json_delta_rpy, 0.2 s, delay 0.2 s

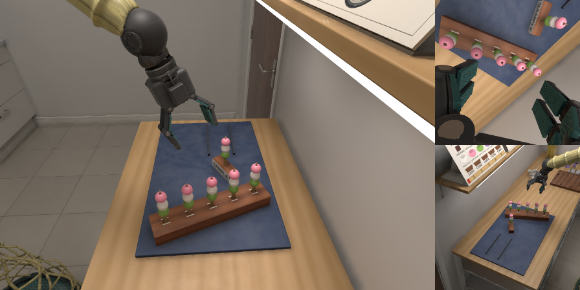R 334 -716 311, 11 -33 -94, 71 -64 30, 90. Base. Camera -141 -918 647, 77 23 -59, 29 -96 0

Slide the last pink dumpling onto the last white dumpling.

{"done": true}
